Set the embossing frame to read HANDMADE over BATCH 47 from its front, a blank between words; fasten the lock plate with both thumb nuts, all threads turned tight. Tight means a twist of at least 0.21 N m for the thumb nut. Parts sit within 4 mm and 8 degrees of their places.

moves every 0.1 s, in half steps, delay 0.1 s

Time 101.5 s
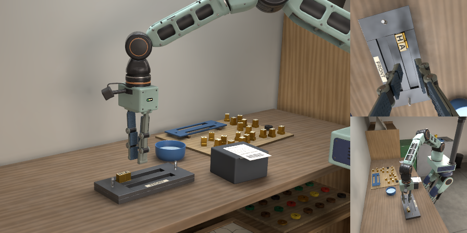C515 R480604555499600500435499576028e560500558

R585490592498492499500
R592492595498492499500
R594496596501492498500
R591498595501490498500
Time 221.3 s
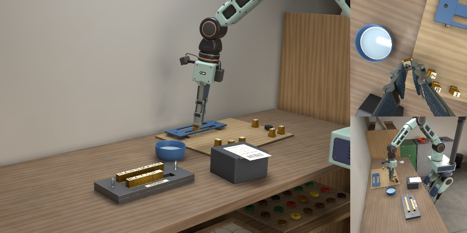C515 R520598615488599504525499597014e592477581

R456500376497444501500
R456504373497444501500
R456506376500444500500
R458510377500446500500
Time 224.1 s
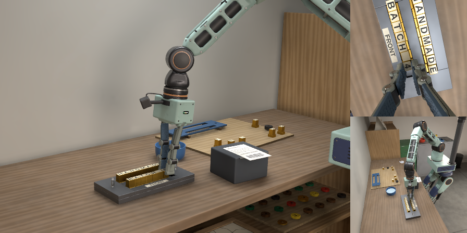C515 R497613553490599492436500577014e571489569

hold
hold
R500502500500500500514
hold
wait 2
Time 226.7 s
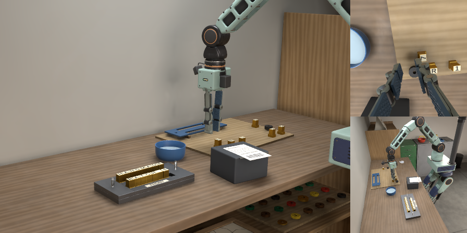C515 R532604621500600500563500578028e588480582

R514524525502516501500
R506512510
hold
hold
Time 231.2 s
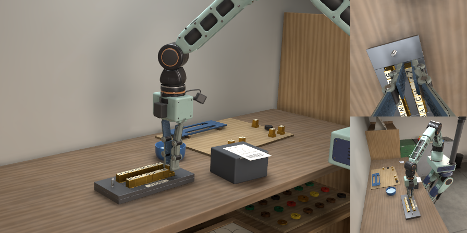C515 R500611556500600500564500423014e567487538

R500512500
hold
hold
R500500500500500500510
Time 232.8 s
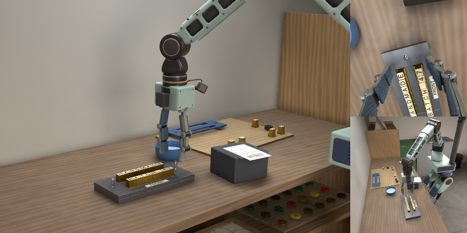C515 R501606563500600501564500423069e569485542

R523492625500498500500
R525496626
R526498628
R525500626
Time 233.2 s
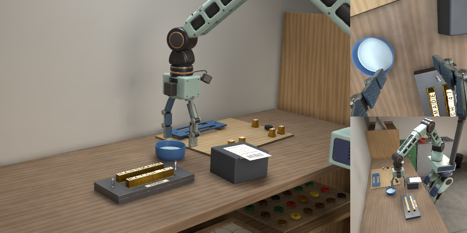C515 R506604587500600500565500424096e570485555

R526500628500498500500
R526500628
R524500627502498501500
R524500627
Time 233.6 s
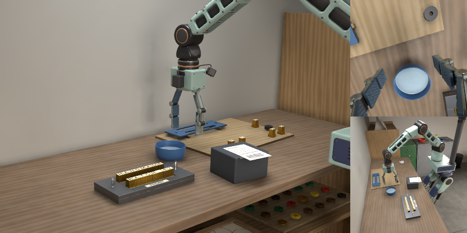C515 R513603619500600499566499425096e571490570

R526502628
R527504629500498500500
R525510626
R520516617502498501500
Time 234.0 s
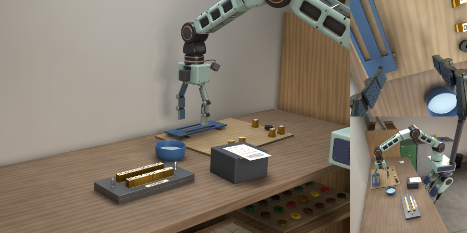C515 R518604647501600499567499426096e572501586

R518520600
R515522580
R510524555
R505526534
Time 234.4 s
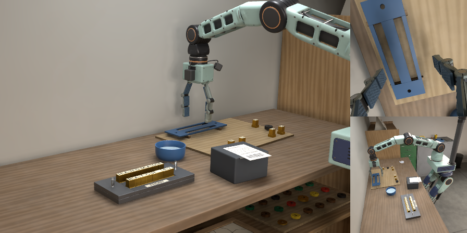C515 R523607669500600500568499426096e575519601

R501518516
hold
hold
hold
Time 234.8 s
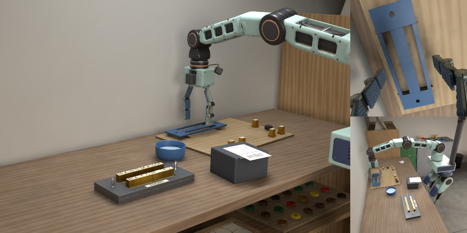C515 R523611673500600500567500426096e575525604

R498510504
R496518507
R497524505
R497522501
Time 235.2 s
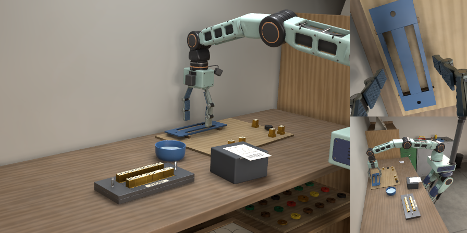C515 R523613674500600500567500426096e575528605

R498516499
R500508500
R500502500
hold
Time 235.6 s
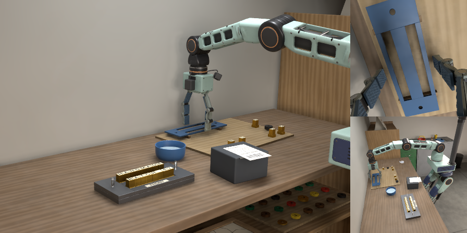C515 R523617674500600500567500426096e575530605

R500500500500500500473
hold
hold
hold
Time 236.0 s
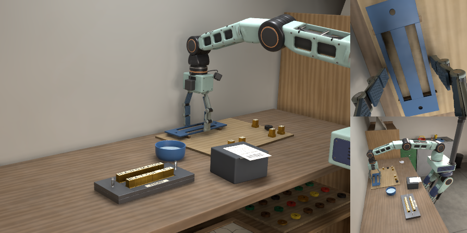C515 R523617674500600500567500426081e575530605

hold
hold
R500496500
R500476500
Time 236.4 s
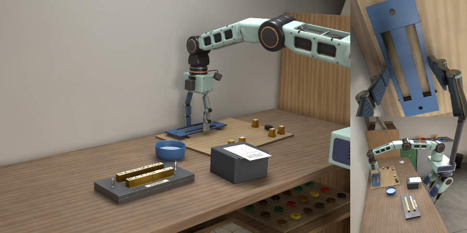C515 R523617674500600500567500426079e575530605

R498452499
R497448494
R494458486
R491470470
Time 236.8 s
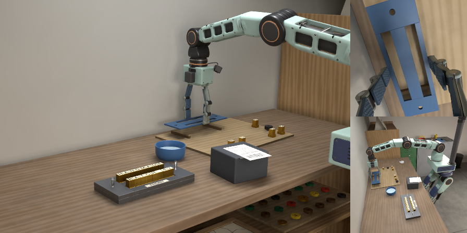C515 R522609673500600500567500426079e575526605

R487474455
R482476439
R476476424
R473480409500502500500
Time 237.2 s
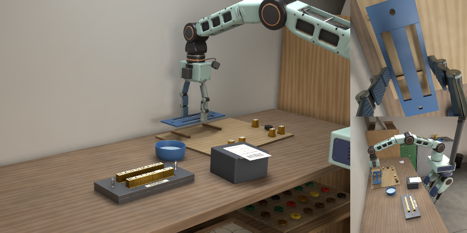C515 R519604662500600500567500426079e573514598

R470484401
R468486393
R468490393
R467494390498502499500
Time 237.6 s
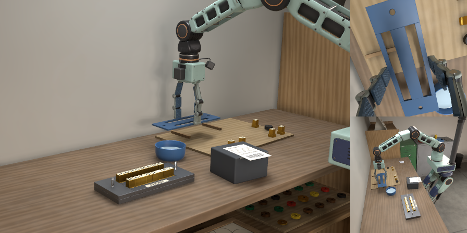C515 R512602640500600501567501426079e570501584

R468496393
R468496393
R467496395
R466496392
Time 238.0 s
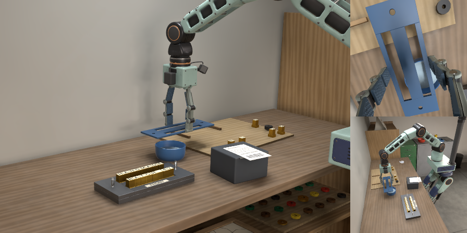C515 R505602617500600500566500425079e568494570

R465496394500502500500
R466498392
R468496393
R467494390
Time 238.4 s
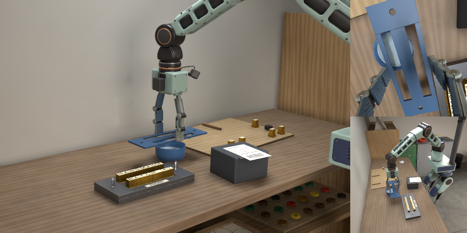C515 R497602593501600501565500424079e566491558

R468490393
R469492396497502501500
R469494396
R472508406500500500500
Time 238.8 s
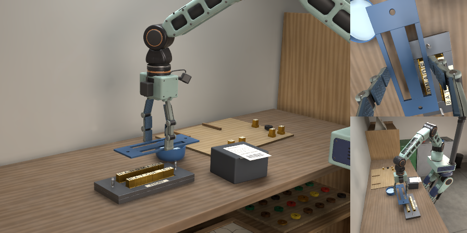C515 R491601573500600500565500424079e564491546

R474522416
R480522435
R485512451
R491508466
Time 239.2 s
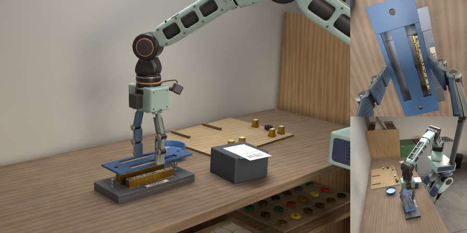C515 R485605553501600501564500424079e561495537

R495510479
hold
hold
R500496500
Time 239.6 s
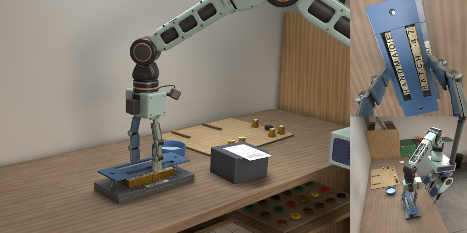C515 R483608549500600500565500424079e560497535

R500496500500502500500
hold
hold
R502498501
R502502501
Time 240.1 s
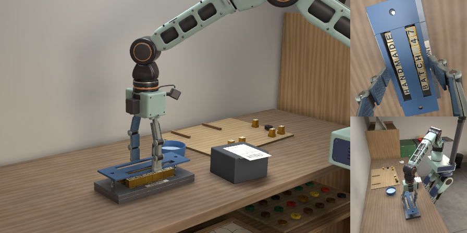C515 R483607549500600500564500423079e560497535

R502504501
R502506501
R500506500
R500506500
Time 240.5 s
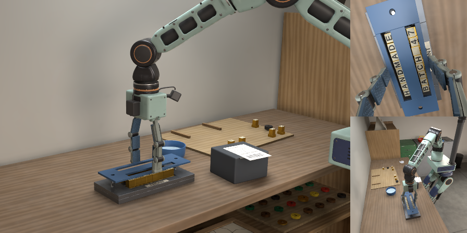C515 R484609549500600500564500423079e560498535

R500506500
R501506498
R501506498
R500506500
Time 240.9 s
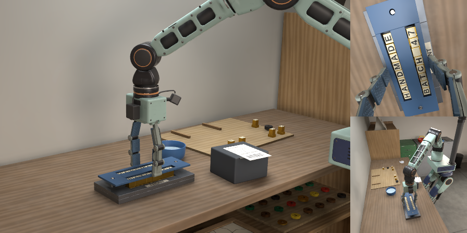C515 R484611549500600500564500423079e559499535

R502506501
R502506501
R500506500
R500506500
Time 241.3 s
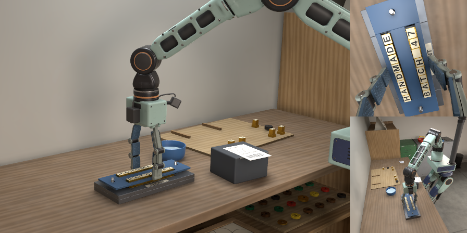C515 R484613549500600500564500423079e558500535

R500506500
R501506498
R500504500
R500502500
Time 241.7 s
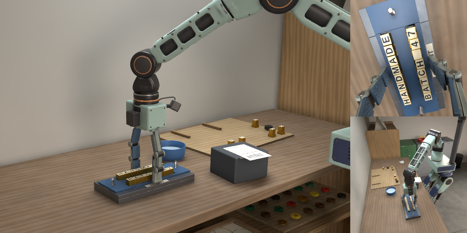C515 R484615549500600500564500423079e558501535

hold
hold
R500498500
hold
hold
hold
R500496500
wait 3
R500500500500500500513
hold
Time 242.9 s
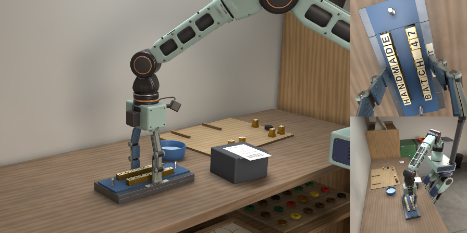C515 R484615549500600500564500423079e558501535

hold
hold
R500494500
R500472500
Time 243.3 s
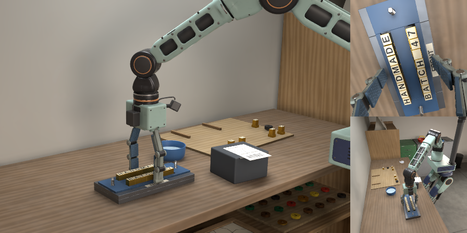C515 R484615549500600500564500423092e558501535

R502452501500498500460
R509456509500488500460
R518468521500474500460
R535476541500454500462
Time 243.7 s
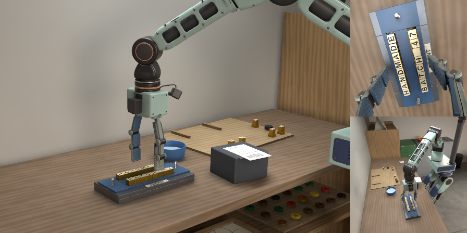C515 R485607551500600500569500427074e560496536

R548478559500434500500
R564482576501414498500
R571488584499400497500
R575494589499394497500
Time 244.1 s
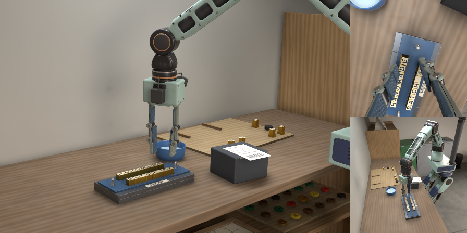C515 R496602564500600501597500474042e567487545

R574498591499394497500
R575500589499394497500
R574500588498396499500
R574500588500394500500
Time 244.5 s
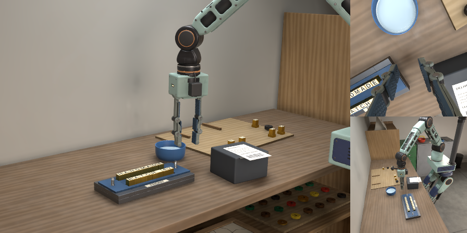C515 R511602581500600500591500542042e577479560

R575500589501394498500
R574506588501396498500
R574514588499398497500
R564522576498410499500
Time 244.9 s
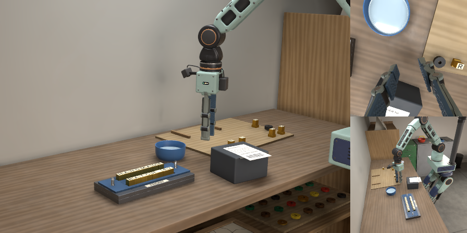C515 R529603603500600501524499597042e589476575

R554528562500424500500
R537532542501448498500
R521532525501468498500
R508520511500486500500
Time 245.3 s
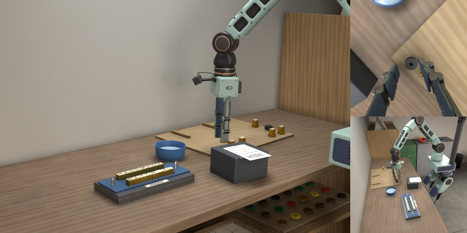C515 R539609615500600500475500597042e596478586

hold
hold
hold
R500510500500526500500
